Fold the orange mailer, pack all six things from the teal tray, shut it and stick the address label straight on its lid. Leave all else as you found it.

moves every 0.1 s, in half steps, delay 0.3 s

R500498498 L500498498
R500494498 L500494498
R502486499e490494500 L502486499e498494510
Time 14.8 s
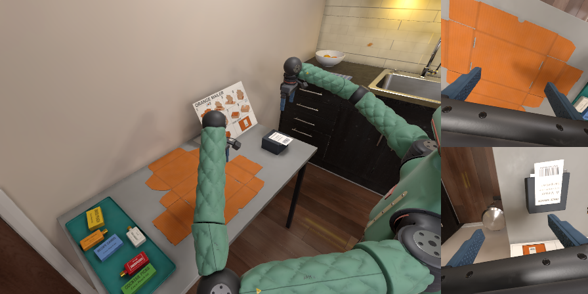C537 R585653535500600500440500420110e697651556 L489660419500600500440500420110e493658305

R502476499e492482500 L502476499e498482508
R503466497e492472500 L502466499e498474508
R501458496e489466501 L500458498e498466510
R500450498e487462501 L500450498e497462512
R500442498e485454500 L500442498e497454512
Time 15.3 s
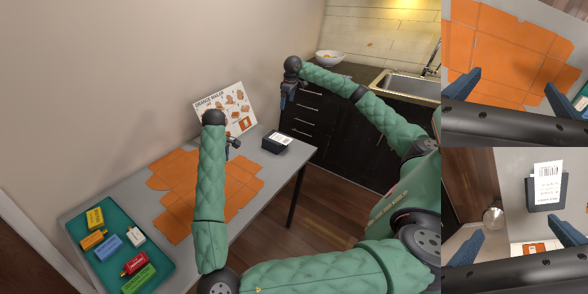C537 R585649535500600500440500420110e697646556 L489657419500600500440500420110e493654305

R502446499e487456501 L503446497e497456512
R502450499e490460500 L503452497e498460508
R500458498e489466501 L500460498e498466510
R500458498e489464501 L500458498e497464512
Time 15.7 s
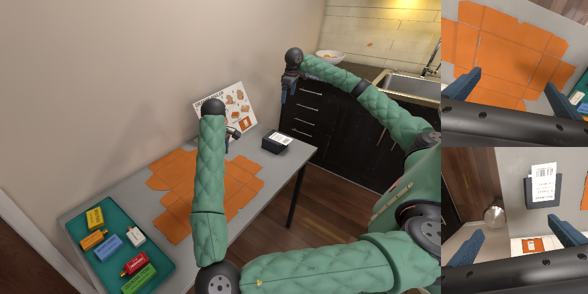C537 R585638535500600500440500420110e697636556 L489646419500600500440500420110e493644305

R500456498e490462500 L502456499e498462510
R503460497e490468500 L502460499e498468510
R503462497e487472501 L500462498e497472512
R500458498e487466501 L500458498e498466510
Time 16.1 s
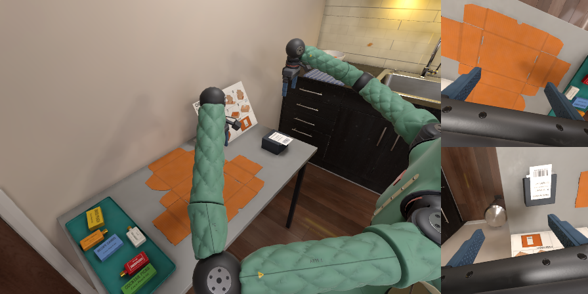C537 R585631535500600500440500420110e697630556 L489638419500600500440500420110e493637305

R500454498e489458501 L500456498e498460510
R503454497e490460500 L503456497e498462508
R502458499e490464500 L503458497e498464510
R500460498e487468501 L502458499e497466512
